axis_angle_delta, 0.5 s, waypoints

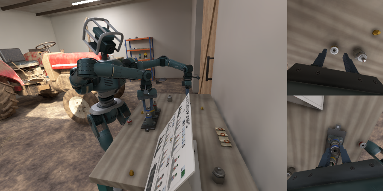R 424 1 117, 0 0 -100, -57 -82 0, 29. L 446 446 68, 0 0 -100, 56 -83 0, 52. Base. Camera 961 -543 495, -67 65 -35, 71 69 -9

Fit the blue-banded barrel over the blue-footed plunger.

right position: 0.0 0.0 -1.3; rotation: 0.13 -0.93 0.34 0.1; gripper: 2.4
left position: 0.0 0.0 0.0
base: 0.0 0.0 0.0
